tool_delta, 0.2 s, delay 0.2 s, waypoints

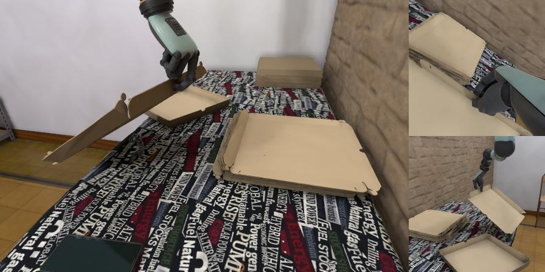R -72 158 545, -30 95 13, 86 33 -39, 0, tips 14 48 123, 22 59 123, 5 59 122, -12 43 56, -28 40 51. Base. Camera 392, -1 48 88, 100 3 0

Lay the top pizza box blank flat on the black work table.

R493467529501492478500t506530482i499485493m500486493r500500500l500500500 B500500500
